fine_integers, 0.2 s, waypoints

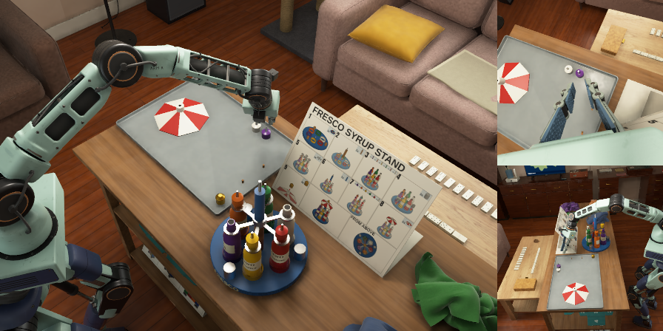R 692 308 153, 21 45 -87, 91 -42 0, 26. Base. Camera 376 -715 1184, 16 63 -76, 97 -26 -1
69209,30817,15335,-23593,-15085,-6182,2606,0,0,0

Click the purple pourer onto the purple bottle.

70720,34250,10341,-23512,-15090,-6343,2605,-29,-11,0
